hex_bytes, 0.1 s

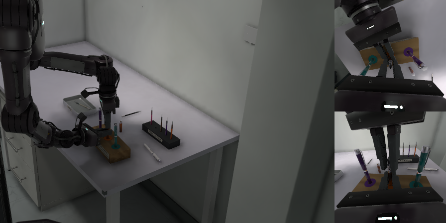R -185 923 1478, 71 21 67, 69 0 -72, 10. L -186 887 1477, 0 100 0, -26 0 96, 16. Base. Camera 998, 3 48 87, 100 -6 0

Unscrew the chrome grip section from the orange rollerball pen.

800800800800800800FED802801804800800800FFF800800800
